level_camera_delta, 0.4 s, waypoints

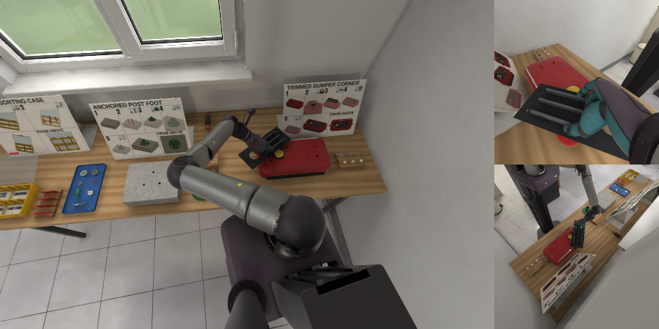R 100 841 556, 43 82 38, 66 0 -75, 43, tips 15 6 124, 14 84 125, 6 44 63, -10 43 56, -22 42 51. Base. Camera 955, 0 88 47, 100 0 0

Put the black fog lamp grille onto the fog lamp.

R548501484500556501485t503537494i504464492r500500500l500500500
